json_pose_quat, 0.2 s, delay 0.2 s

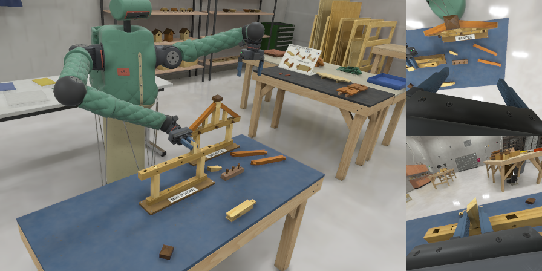R 696 169 966, 93 32 -18, 33 -94 0, 21. L 528 530 1253, 0 0 -100, 0 100 0, 110. Base. Camera 1867 -348 1651, -81 39 -44, 40 91 8
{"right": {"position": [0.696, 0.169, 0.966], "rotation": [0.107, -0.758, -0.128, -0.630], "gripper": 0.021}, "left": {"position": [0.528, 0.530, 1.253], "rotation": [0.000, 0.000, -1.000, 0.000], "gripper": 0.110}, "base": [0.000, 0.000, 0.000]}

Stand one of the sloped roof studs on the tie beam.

{"right": {"position": [0.698, 0.170, 0.965], "rotation": [0.104, -0.762, -0.131, -0.625], "gripper": 0.000}, "left": {"position": [0.531, 0.531, 1.252], "rotation": [0.001, 0.000, -1.000, 0.001]}}
